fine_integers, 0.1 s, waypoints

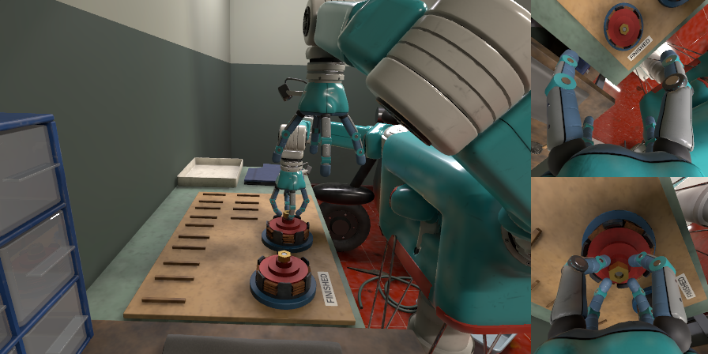R 380 -182 860, 0 1 -100, -13 99 1, 38, tips 0 -26 123, 25 0 123, 0 26 123, -25 0 123. L 352 103 1092, 0 0 -100, 0 -100 0, 126, tips 0 73 123, 73 0 123, 0 -73 123, -73 0 123. Base. Camera 435 631 1223, 2 -95 -31, -100 -3 2
38031,-18215,85998,-1967,31342,138,3828,0,-2584,12306,2547,0,12284,0,2585,12334,-2530,0,12298,35248,10312,109169,31412,13,-37,12610,0,7273,12312,7279,0,12309,0,-7278,12309,-7280,0,12308,0,0,0

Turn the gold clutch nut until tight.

37999,-18254,85995,-8963,30081,27,3909,0,-2600,12249,2534,0,12288,0,2549,12323,-2466,0,12265,35286,10307,109164,31412,12,-21,12610,0,7273,12311,7279,0,12309,0,-7279,12309,-7280,0,12308,12,0,0
